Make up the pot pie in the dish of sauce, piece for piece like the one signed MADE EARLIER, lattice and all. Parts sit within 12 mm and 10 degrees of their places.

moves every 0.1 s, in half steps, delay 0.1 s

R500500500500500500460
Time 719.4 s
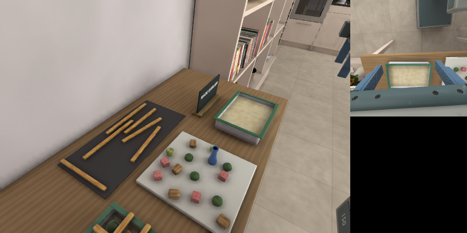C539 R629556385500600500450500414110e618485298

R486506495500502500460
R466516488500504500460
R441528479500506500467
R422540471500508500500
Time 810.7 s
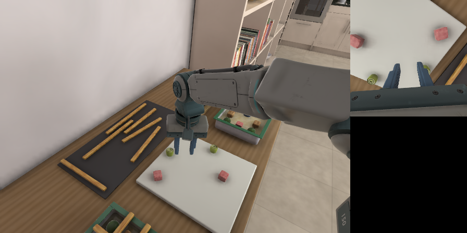C539 R511615349500600500400500494034e557525281

R420508438500472500500
R436516453498478501500
R456524466498486501500e484528489
R478518484
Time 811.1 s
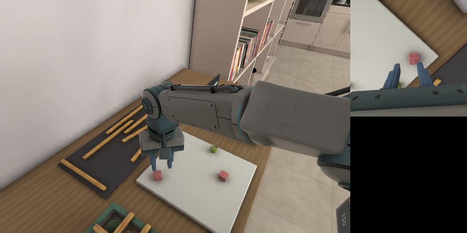C539 R497618339500600500403500478034e553531278

R492506493500498500500
hold
hold
R501500502
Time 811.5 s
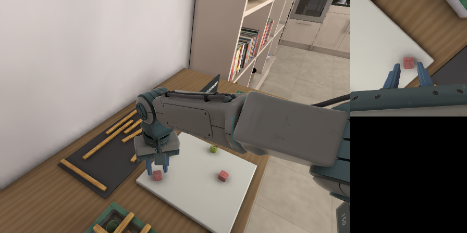C539 R496619338500600500403500477034e553532278

hold
hold
R501500502
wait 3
R500516500500502500500
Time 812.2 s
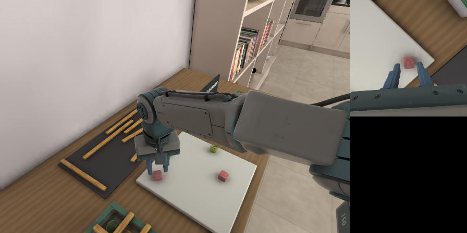C539 R496619338500600500403500477034e553532278

R501530502500506500497
R501534502
R500526500
R500514500
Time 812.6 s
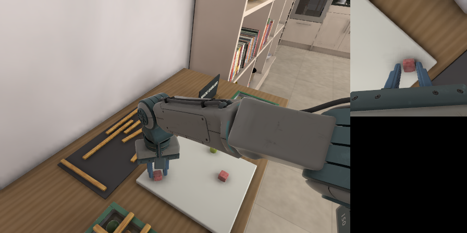C539 R496625338500600500402500480031e551534279

R500506500
hold
R500500500501500502497
hold
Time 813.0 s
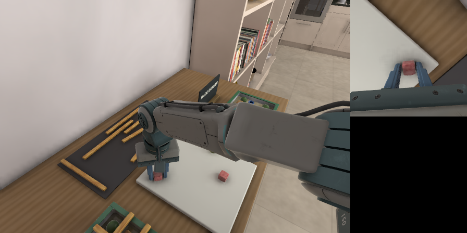C539 R496626338500600500402500480031e551535278

R500498500500500500497
hold
R501500502500500500497
hold
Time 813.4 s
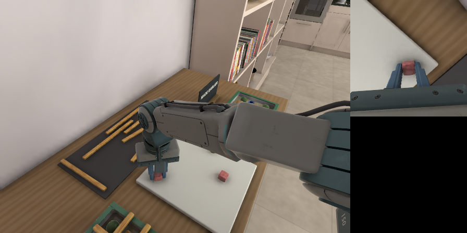C539 R496626338500600500402500479023e551535278

R500500500500500500497
hold
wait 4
R499500498
hold
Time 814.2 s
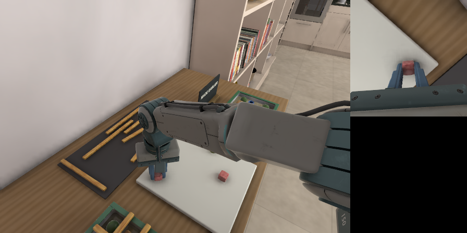C539 R496626338500600500402500480022e551535278

hold
hold
R501476502
R508452507500502500500
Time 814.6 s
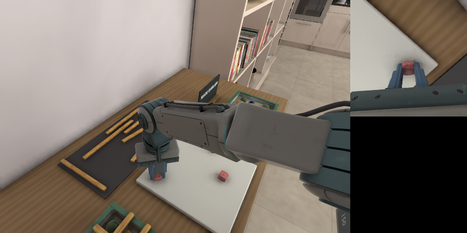C539 R496624338500600500402500479022e552534278

R532444528500508500500
R556456553500512500500e518466517
R572468571500516500500e517470525
R580478575500518500500e516474531
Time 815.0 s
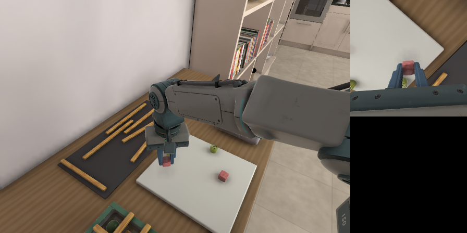C539 R506615348500600500401500487022e556527281

R581482576500520500500e517478535
R581482576500518500500e515480539
R581484576499518498500e514484542
R581484576500518500500e514486545
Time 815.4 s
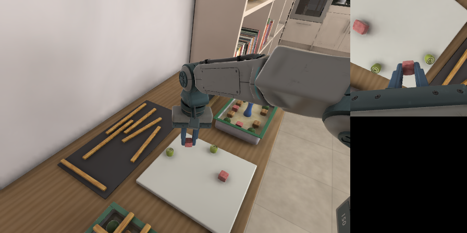C539 R523611364500600500400500501022e559522289

R581484576500518500500
R581482576502520499500
R581482576502520499500
R581482576500518500500
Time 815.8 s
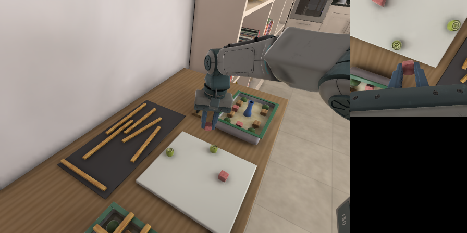C539 R541608380500600500401500515022e563520300

R581482576500518500500e515504556
R581484576499518498500e515508556
R580484575499518498500e518508559
R581484576500518500500e522508561
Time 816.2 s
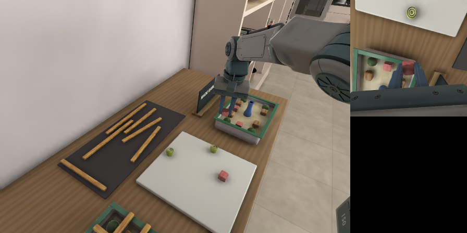C539 R558604396500600499404500528022e567520312

R581484576503520500500e525510562
R581486576502520499500e527512565
R581490576500518500500e531518570
R581496576500518500500e533522573
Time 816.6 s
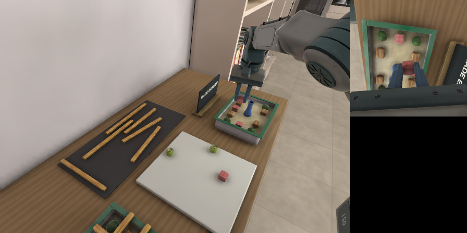C539 R576601412500600500409500542022e573523326

R581504576500518500500e536528573
R580514575500518500500e539534574
R575534568500518500500e536542570
R566550560501516502500e533544563
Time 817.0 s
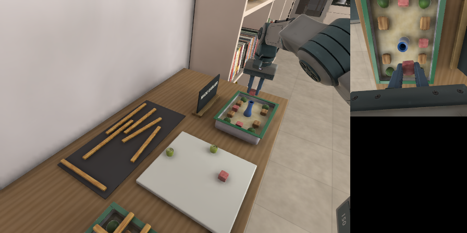C539 R593604428500600500416500554022e581531342

R547554545503510500500
R530548530502506499500
R514528512500504500500
R505510504
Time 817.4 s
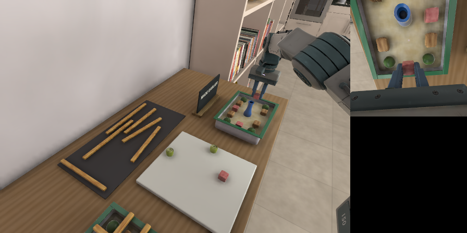C539 R600614434500600500419500558022e585537350

hold
hold
hold
hold
R498520501
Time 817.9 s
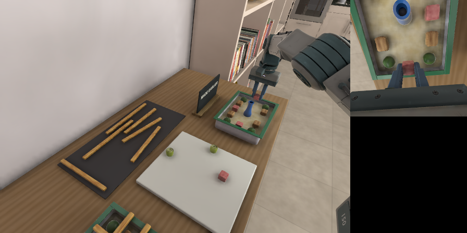C539 R600614434500600500419500559022e585537350

R498538501
R498542501
R501528502
R502516499
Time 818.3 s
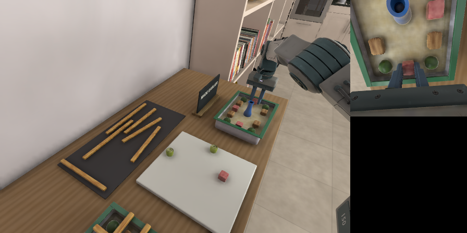C539 R600621435500600500419500559022e585541351

R500508500500500500507
hold
hold
hold
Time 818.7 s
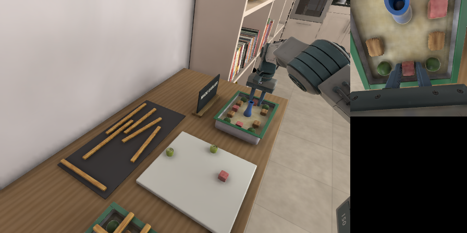C539 R600622435500600500419500559029e584541351

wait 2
R500474500
R499446496500498500500
R487426477500490500500e491460469
R474422457500482500506e479448450
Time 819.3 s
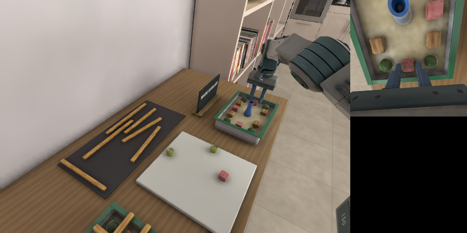C539 R600615434500600500418500558029e584536348

R462432434500472500500
R457448417500466500500
R451472409499462498500
R448490409499462498500e474452417
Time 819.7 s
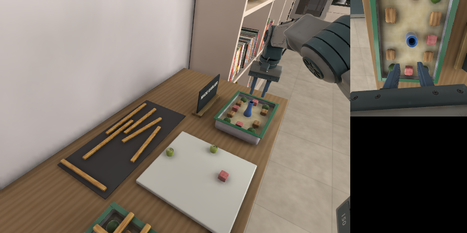C539 R591602419499600500408499539035e579522332

R448504409499462498500e476460420
R449508408500462500500e483460422
R449512408500462500500e490462425
R449516408499462498500e495466428
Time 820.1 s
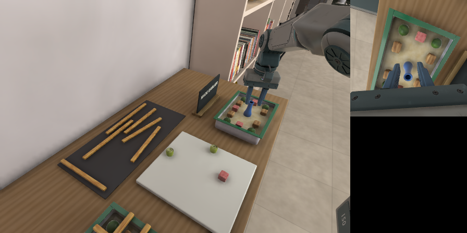C539 R580603400500600501401499511035e575513315

R449520408499460498500e499470433
R449520408500460500500e502472433
R451518409500462500500e504476436
R449518411498462501500e508478441
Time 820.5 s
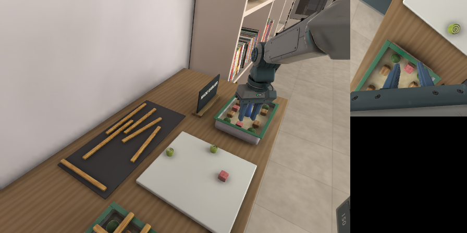C539 R569607380500600501402500482035e575507301

R448520409498462501500
R449520408500462500500
R449518408500462500500
R449518408499462498500
